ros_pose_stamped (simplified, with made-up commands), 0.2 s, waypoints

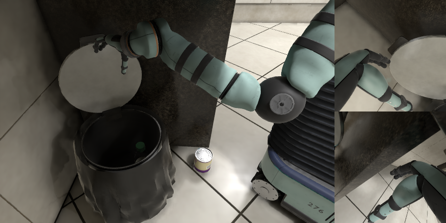R 497 57 749, 0 0 -100, 100 0 0, 81, tips 13 -10 103, 18 89 104, 3 90 105. L 657 482 602, 50 9 -86, -85 -15 -51, 81, tips 12 11 103, 18 -89 104, 3 -89 106. Camera 156 772 884, 52 -54 -66, -73 -68 -2
right_pose: {position: {x: 0.4970, y: 0.0573, z: 0.7490}, orientation: {x: 0.707, y: 0.707, z: -0.001, w: 0.000}}
right_gripper: {position: 0.0806}
right_thumb: {thumb_x: 0.0126, thumb_y: -0.0103, thumb_z: 0.1033}
right_index: {index_x: 0.0178, index_y: 0.0890, index_z: 0.1043}
right_middle: {middle_x: 0.0034, middle_y: 0.0896, middle_z: 0.1053}
left_pose: {position: {x: 0.6571, y: 0.4817, z: 0.6025}, orientation: {x: -0.739, y: 0.620, z: -0.168, w: 0.200}}
left_gripper: {position: 0.0806}
left_thumb: {thumb_x: 0.0124, thumb_y: 0.0106, thumb_z: 0.1029}
left_index: {index_x: 0.0181, index_y: -0.0888, index_z: 0.1043}
left_middle: {middle_x: 0.0030, middle_y: -0.0892, middle_z: 0.1057}

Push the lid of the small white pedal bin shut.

right_pose: {position: {x: 0.4973, y: 0.0573, z: 0.7489}, orientation: {x: 0.707, y: 0.707, z: -0.001, w: 0.000}}
left_pose: {position: {x: 0.6953, y: 0.4701, z: 0.6252}, orientation: {x: -0.726, y: 0.629, z: -0.181, w: 0.210}}
left_thumb: {thumb_x: 0.0125, thumb_y: 0.0099, thumb_z: 0.1032}
left_index: {index_x: 0.0180, index_y: -0.0892, index_z: 0.1047}
left_middle: {middle_x: 0.0031, middle_y: -0.0886, middle_z: 0.1050}
